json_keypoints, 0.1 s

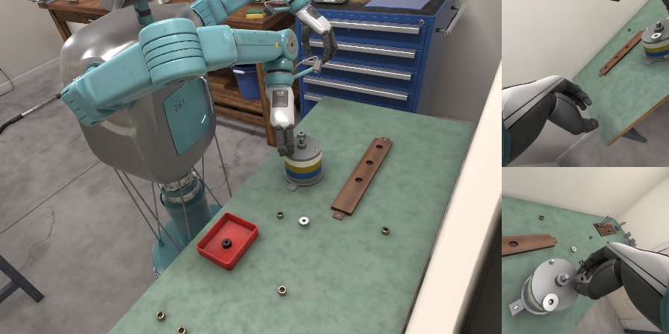R 487 -107 106, 0 1 -100, 24 -97 -1, 15, tips 14 32 124, 24 62 125, 6 62 125. L 470 231 169, 0 0 -100, -97 25 0, 30, tips 15 -24 125, 23 -70 126, 6 -69 125. Base. Camera 722 -700 606, -38 66 -65, 91 39 -14
{"right": {"points": [487.8, -108.0, 226.3, 483.2, -90.4, 106.4, 491.5, -124.3, 106.1], "thumb": [14.1, 31.9, 123.8], "index": [23.8, 61.9, 124.8], "middle": [6.3, 61.6, 124.8]}, "left": {"points": [470.5, 230.7, 289.4, 446.1, 236.8, 169.5, 494.5, 224.5, 169.4], "thumb": [14.7, -24.4, 124.6], "index": [23.4, -69.5, 125.5], "middle": [6.2, -69.1, 125.2]}, "base": [0.0, 0.0, 0.000]}

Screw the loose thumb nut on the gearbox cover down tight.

{"right": {"points": [487.6, -107.2, 226.7, 489.0, -97.5, 106.6, 485.8, -117.6, 106.7], "thumb": [15.1, 37.4, 122.8], "index": [23.3, 59.3, 124.3], "middle": [6.3, 59.6, 124.3]}, "left": {"points": [470.6, 230.6, 289.5, 445.9, 236.6, 169.6, 494.7, 224.2, 169.5], "thumb": [14.9, -24.5, 124.7], "index": [23.4, -69.6, 125.5], "middle": [6.1, -69.6, 125.2]}, "base": [-0.1, -0.2, 0.000]}
